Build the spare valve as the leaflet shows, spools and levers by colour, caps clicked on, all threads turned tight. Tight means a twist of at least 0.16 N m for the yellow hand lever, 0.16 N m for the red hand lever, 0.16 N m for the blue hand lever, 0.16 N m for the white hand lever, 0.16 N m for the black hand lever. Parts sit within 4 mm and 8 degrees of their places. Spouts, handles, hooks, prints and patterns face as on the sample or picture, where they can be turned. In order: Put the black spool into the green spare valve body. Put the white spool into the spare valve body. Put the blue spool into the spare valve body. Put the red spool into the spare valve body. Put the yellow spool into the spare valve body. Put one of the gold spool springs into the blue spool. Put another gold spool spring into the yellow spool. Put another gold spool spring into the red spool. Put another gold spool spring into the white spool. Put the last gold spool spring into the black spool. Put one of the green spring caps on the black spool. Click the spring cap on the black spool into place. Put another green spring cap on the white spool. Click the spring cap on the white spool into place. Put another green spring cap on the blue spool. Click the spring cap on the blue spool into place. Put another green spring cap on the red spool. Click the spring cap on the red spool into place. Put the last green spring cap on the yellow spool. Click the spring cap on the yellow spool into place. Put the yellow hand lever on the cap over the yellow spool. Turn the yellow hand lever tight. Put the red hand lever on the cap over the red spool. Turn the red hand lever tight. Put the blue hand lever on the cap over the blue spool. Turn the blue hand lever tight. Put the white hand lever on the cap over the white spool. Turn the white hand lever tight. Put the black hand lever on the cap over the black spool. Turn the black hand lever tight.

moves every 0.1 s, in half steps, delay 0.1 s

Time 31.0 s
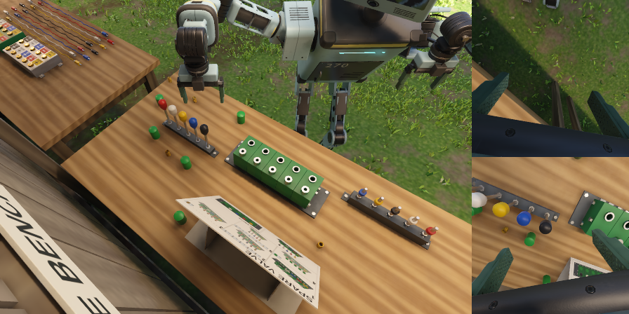C558 R468656401499600501600501499110e479617476 L654667421500600500600500499110e729627426

hold
R500494500 L500494500
R500482502e496490502 L500482500e496504490
R500464502498500500500e494476502 L500466502498500500500e492498486
R500450500e498462504 L500454502e492484490
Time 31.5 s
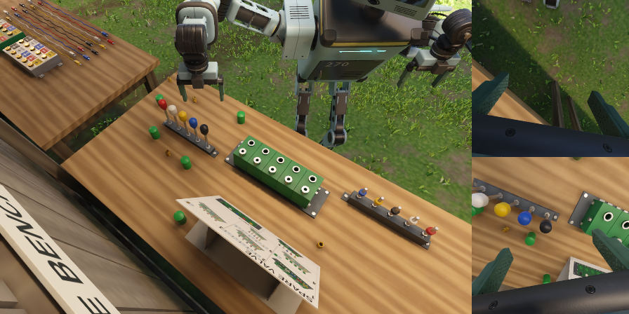C558 R468653402499600500600501499110e479616476 L654664422500600499600500499110e728628425

R500444502e502454500 L500444502e490476494
R500442502e504450500 L500442500e492468498
R500452500498500500500e502452502 L500454500500500500500e496468502
R500458500e502452504 L500458500e496466506
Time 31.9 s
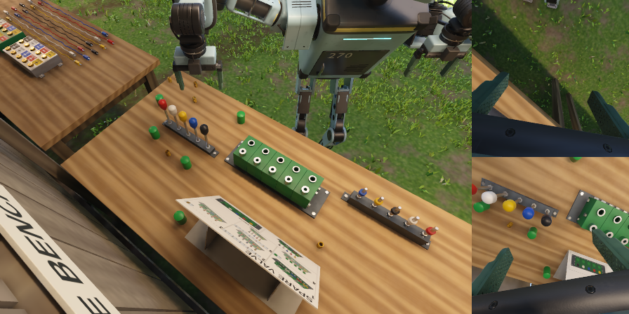C558 R468641402499600499600501499110e479606476 L654652422500600499600500499110e727622424

R500458500e504452502 L498456500e496466506
R500460500e504452500 L500460500e496468508
R500466500e504454500 L500466500e498474508
R500476498502500500500e504456498 L500474498e498480510
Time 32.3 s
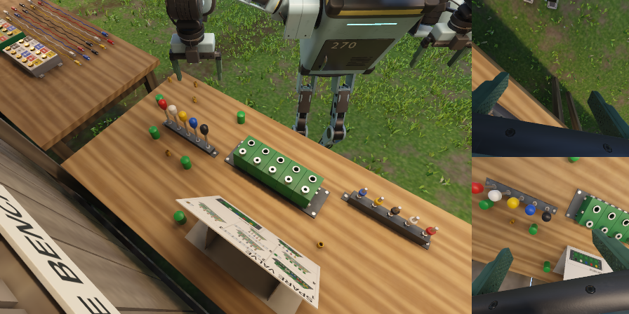C558 R468632402499600499600500499110e480596477 L654643422500600499600500499110e726615425

R500492496504500500500e502470494 L500490498502500500500e498494506
R500504496 L500502496e498504502
L500506498502500500500e498510496
hold
